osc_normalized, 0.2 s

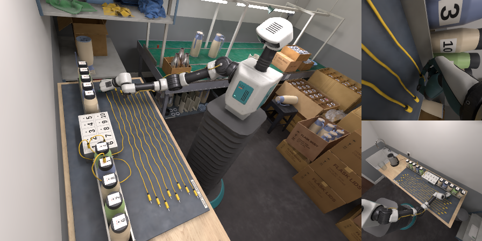R 451 -751 35, -19 -61 -77, 95 -30 0, 0, tips 18 37 105, 19 60 107, 6 45 63, -10 42 57, -22 42 51. Base. Camera 957 233 870, -62 -39 -68, -68 70 21

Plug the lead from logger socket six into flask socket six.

[-0.084, 0.077, 0.181, 0.076, -0.081, -0.057, 1.00, -0.002, -0.026, 0.014, -0.001, 0.025, 0.013, 0.000, 0.006, -0.005, 0.000, 0.000, 0.000, 0.000, 0.000, 0.000, 0.000, 0.000, 0.000]
